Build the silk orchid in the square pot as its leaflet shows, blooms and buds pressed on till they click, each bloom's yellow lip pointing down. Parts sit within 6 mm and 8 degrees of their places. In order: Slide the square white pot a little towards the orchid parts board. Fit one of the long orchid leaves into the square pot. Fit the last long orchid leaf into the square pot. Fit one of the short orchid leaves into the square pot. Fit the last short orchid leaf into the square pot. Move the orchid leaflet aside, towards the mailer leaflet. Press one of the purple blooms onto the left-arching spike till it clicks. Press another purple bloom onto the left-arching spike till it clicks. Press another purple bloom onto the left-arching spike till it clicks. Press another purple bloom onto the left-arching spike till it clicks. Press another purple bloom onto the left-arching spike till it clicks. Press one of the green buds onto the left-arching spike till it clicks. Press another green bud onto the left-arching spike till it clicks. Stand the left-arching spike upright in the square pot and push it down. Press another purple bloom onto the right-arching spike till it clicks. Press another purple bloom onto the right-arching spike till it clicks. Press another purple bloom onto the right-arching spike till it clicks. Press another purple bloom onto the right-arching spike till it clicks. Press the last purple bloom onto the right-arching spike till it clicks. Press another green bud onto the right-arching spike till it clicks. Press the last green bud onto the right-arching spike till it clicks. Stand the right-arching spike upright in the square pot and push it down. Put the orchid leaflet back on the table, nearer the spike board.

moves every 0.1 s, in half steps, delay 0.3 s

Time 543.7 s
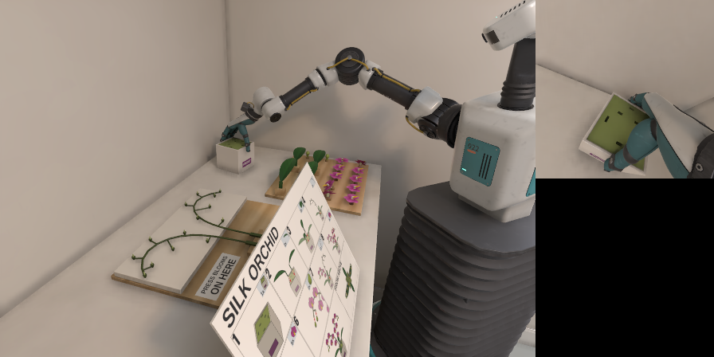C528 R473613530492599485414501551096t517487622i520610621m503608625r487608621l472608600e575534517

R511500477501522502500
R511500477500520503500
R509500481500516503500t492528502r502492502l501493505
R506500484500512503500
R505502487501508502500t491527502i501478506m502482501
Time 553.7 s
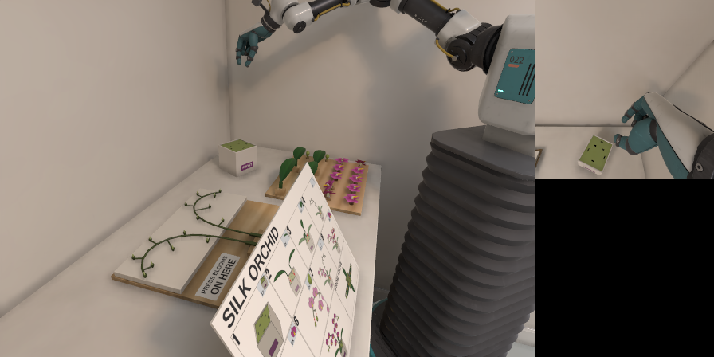C528 R481533524474595482427493568014t515526625i515566625m506544574r490540566l478539560e593475523

B500499567
B499499567
B499499561
B499500549
B500500534
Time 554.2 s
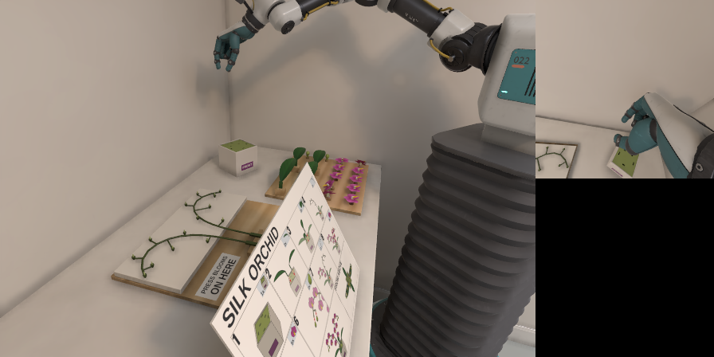C528 R466533487478595478415493553014t515526625i515566625m506544574r490540566l478539560e574474506

B500500516
hold
hold
B500500500
R504496499
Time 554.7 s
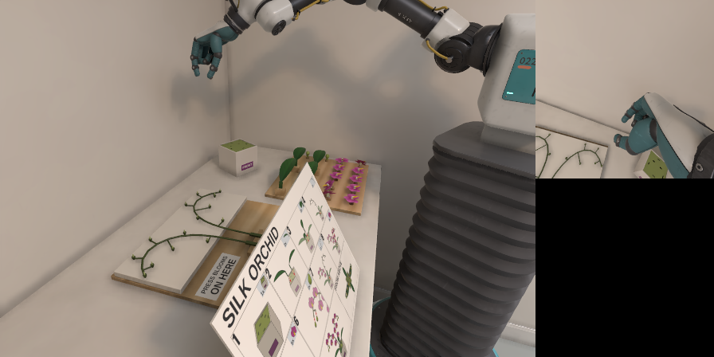C528 R460533461481595475409493541014t515526625i515566625m506544574r490540566l478539560e567474497

R506498500502498499500
R508502506504498499500
R510508512507496496500
R513512515508494493500
R516516518510492493500
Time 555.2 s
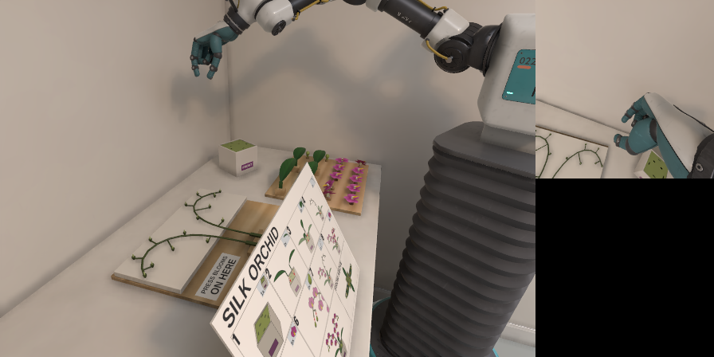C528 R460533461482595475409493541014t515526625i515566625m506544574r490540566l478539560e567475497

R519518522512490492500
R522522527514488490500
R525526528515484487500
R530532531516482485500
R532534532518480484500
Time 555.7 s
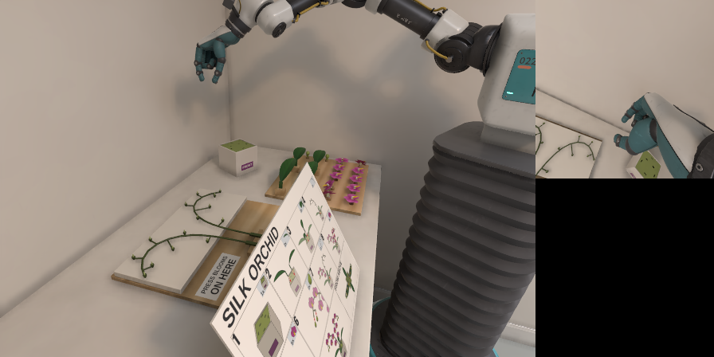C528 R464539467490598484406495533014t515526625i515566625m506544574r490540566l478539560e567477501

R535538534520478482500
R539540533519474480500
R542542531519470478500
R546546530519466478500
R550546529518464476500
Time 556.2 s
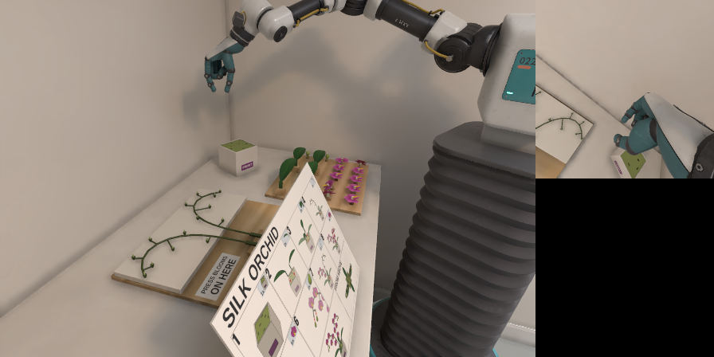C528 R471547475504600497402504518014t515526625i515566625m506544574r490540566l478539560e568483506

R554548528518460474500
R555548526517458472500
R556548521515454473500
R557548519513450473500
R560548514509446473500
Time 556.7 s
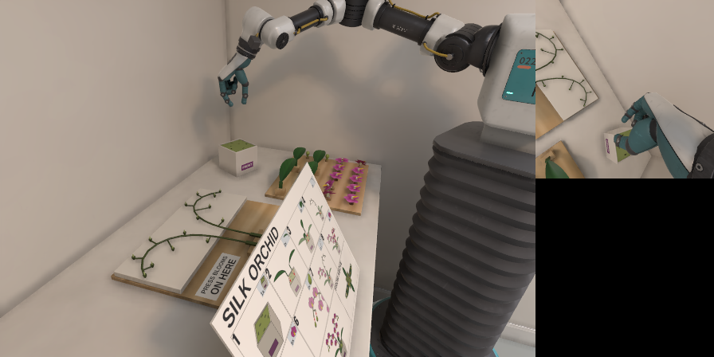C528 R484561484523596518404526486014t515526625i515566625m506544574r490540566l478539560e569492513

R562548511506442471500
R560544508502440472500
R559542502501438475500
R558540498497436476500
R557538494495434476500
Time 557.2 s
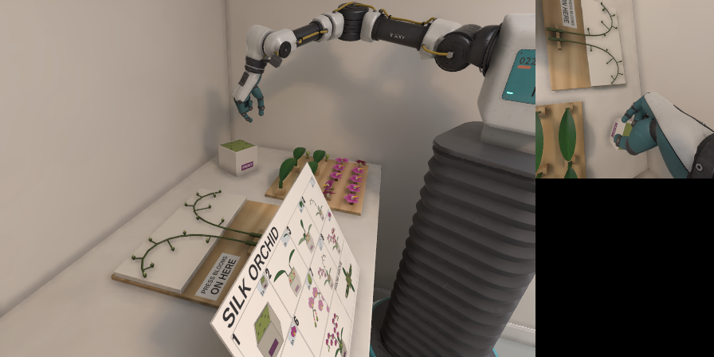C528 R496572488531588536425546453014t515526625i515566625m506544574r490540566l478539560e570504519

R555538490491432477500e504546507
R553536489488432481500e503548503
R549532484484432482500e503554503
R547530482482432482500e506554500
R547530476480432483500
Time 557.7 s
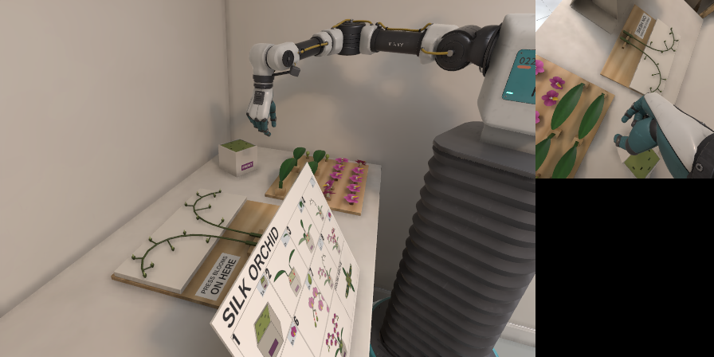C528 R509582487524584548472554421014t515526625i515566625m506544574r490540566l478539560e572516521

R543526475479434485500
R540522472478436488500
R537520470476438490500
R535518469474440491500
R532516468473442491500
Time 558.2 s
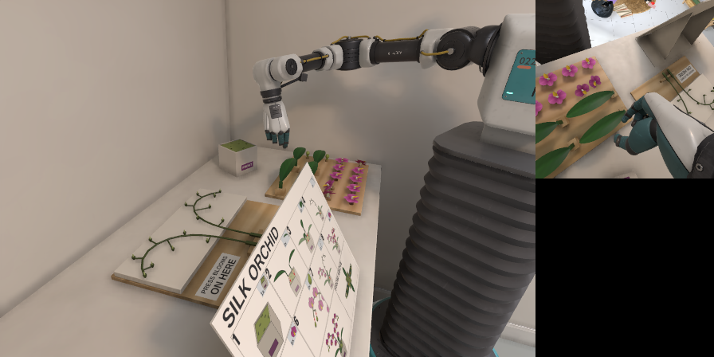C528 R519590482509590544528540413014t515526625i515566625m506544574r490540566l478539560e573528521

R530516468473446493500
R528512469474450495500
R527510469476454495500
R523508471476458497500
R521506471478460496500
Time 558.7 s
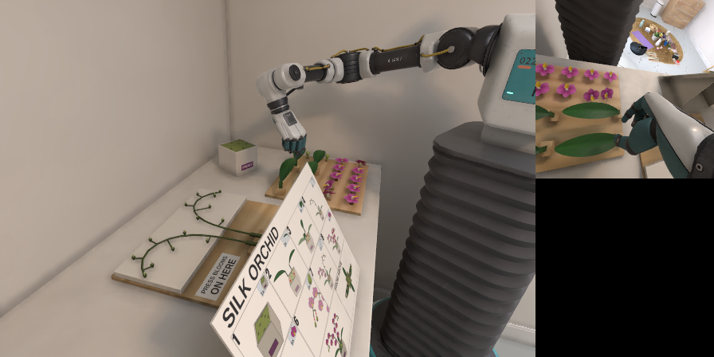C528 R526596473497597524570519431014t515526625i515566625m506544574r490540566l478539560e574537519

R520504475480466497500
R519502478482470497500
R515502481483474499500
R512500484487478499500
R511500487489484499500
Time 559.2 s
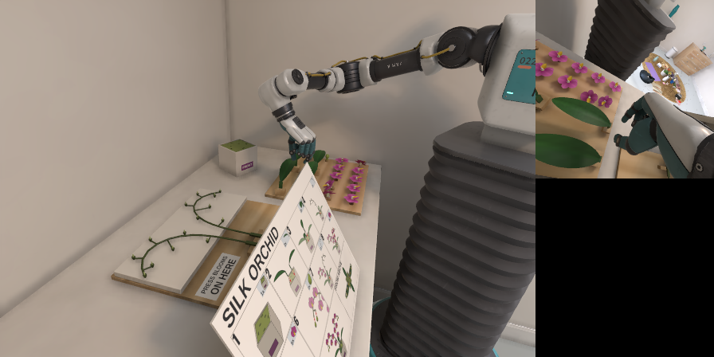C528 R531598466496600504590506456014t515526625i515566625m506544574r490540566l478539560e574544516

R507498490494490500500
R505498494496494499500
hold
hold
hold
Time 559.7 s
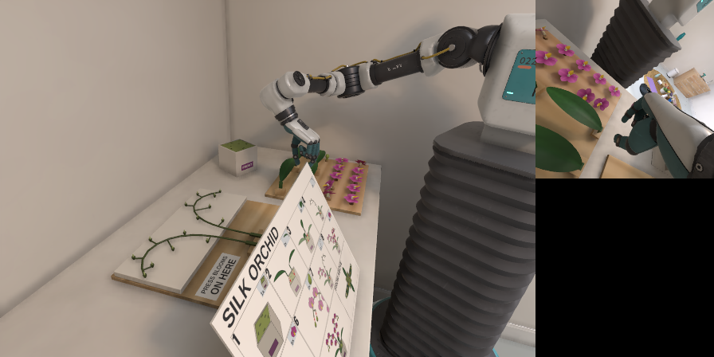C528 R533599462497600493595501470014t515526625i515566625m506544574r490540566l478539560e574547515

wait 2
R501496496
hold
R501498498
hold
R502498499
